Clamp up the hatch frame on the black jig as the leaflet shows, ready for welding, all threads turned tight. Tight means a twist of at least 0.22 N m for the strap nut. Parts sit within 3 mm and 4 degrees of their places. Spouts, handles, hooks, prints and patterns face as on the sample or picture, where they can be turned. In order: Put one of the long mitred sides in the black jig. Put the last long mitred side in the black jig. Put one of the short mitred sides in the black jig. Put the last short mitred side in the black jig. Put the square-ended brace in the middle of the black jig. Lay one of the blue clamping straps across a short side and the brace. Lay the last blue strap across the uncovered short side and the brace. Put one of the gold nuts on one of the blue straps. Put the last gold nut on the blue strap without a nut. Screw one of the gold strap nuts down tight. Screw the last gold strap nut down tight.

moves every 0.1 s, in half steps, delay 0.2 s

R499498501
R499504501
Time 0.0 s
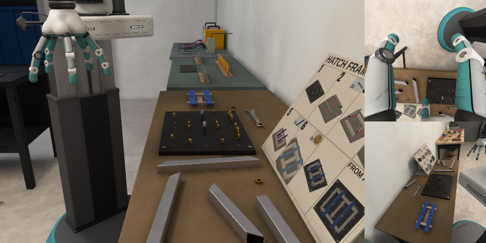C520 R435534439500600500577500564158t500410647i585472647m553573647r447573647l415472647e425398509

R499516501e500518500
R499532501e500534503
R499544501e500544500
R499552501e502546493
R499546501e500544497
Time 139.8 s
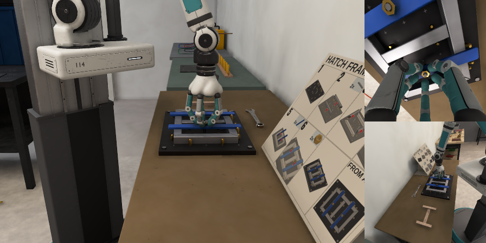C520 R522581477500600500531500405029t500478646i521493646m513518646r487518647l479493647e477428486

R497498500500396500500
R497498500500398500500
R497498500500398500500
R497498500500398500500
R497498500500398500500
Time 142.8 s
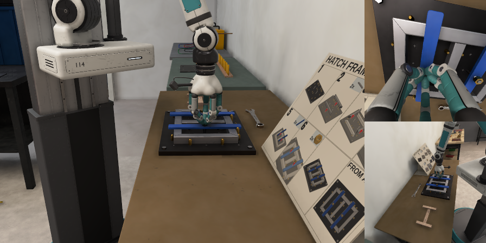C520 R522581477500600500577500563007t500489644i511496644m508509644r494509644l490497644e476427486

R497502500500600500500t500503498i493503496m495494496r504493496l507502496
R497502500500602500500t500504498i492503495m494493495r505492495l508503495
R497502500500602500500t500504498i491504495l509503495
R497502500500602500500
R497502500500602500500
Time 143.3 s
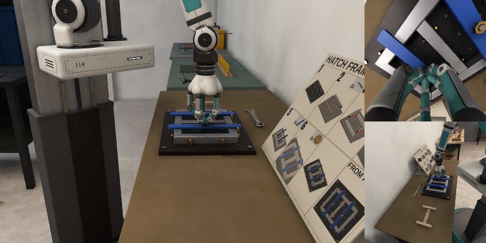C520 R522581477500600499596500473006t500490644i511496644m508509644r494509644l490497644e476428486

R497502500500602500500
R497502500500602500500
R497502500500602500500
R497502500500602500500
R497502500499602499500
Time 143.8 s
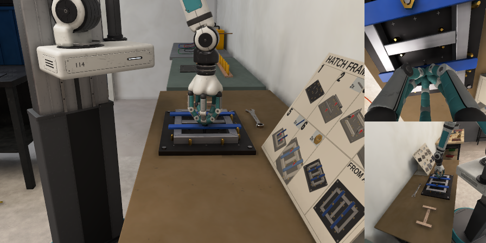C520 R522581477499600500533500406005t500491643i511496645m508509644r494509644l490497644e477428486

R497502500499602499500
R497502500500600500500
R497502500500600500500
R497502500500602500500
R496502498500602500500
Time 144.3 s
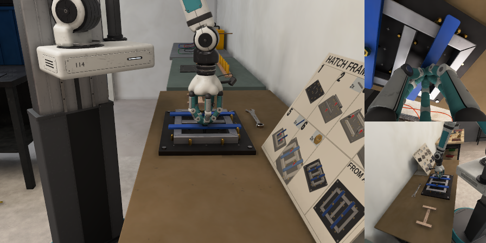C520 R523581477499600500442500418005t500491643i511496645m508509644r494509644l490497644e477428486

R496502498500602500500
R497502500500596500500
R497502500500560500500
hold
hold
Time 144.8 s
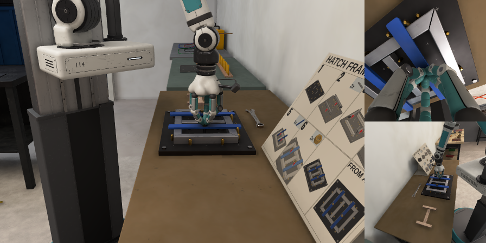C520 R523581477500600500400500495005t500491644i511496645m508509644r494509644l490497644e477428486

R497502500500500500500
hold
hold
R496502498500494500500t500503498
R496502498500488500500t500499500i496502497m497497497r502496497l504501497
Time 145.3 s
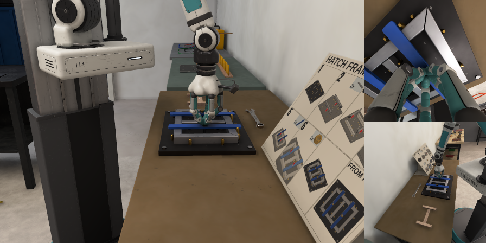C520 R523581477500600500400500499006t500490644i511496645m508509644r494509645l490497644e477428486

R497502500500478500500t500493502i504499500m501503500r497503500l496498500
R497502500500464500500t500489503i509498502m505508502r494508502l490497502
R497500500500438500500t500489503i510497503r494509503l488497503
R497500500501414499500t500494501i508498502m505506502
R497498500501404499500i504499501m502503501r498503501l496499501
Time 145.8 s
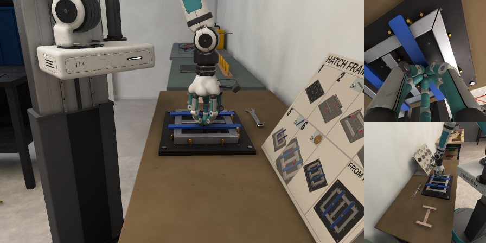C520 R522581477499600500403499477018t500482646i516495645m510513645r490513645l485495645e477428486

R497498500500402500500i501500500
R497498500500402500500
R497498500500404500500
R497498500500404500500
R499498501500402500500
